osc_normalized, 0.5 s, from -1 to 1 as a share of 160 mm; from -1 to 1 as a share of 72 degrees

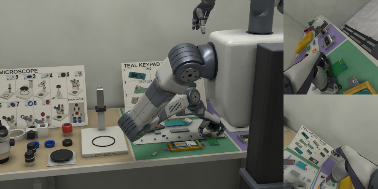R 543 30 1251, 0 0 -100, 100 0 0, 96, tips 15 -12 123, 21 106 124, 4 106 125, -13 107 122, -28 104 102. L 412 -3 795, 7 -1 -100, -2 100 -1, 31, tips 16 -15 107, 16 -78 108, 6 -44 74, -10 -40 66, -22 -39 60. Base. Camera -1024 553 1530, 93 -16 -33, -17 -99 -1

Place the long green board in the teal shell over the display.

[0.000, 0.000, 0.000, 0.000, 0.000, 0.000, -1.00, 0.000, 0.000, 0.000, 0.000, 0.000, 0.000, 0.000, 0.000, 0.000, 0.000, 0.000, 0.000, 0.000, 0.000, 0.000, 0.004, 0.001, -0.081, 0.000, 0.000, 0.000, 0.36, 0.000, 0.000, 0.000, 0.000, 0.000, 0.000, 0.000, 0.000, 0.000, 0.000, 0.000, 0.000, 0.000, 0.000, 0.000, 0.000, 0.000, 0.000]
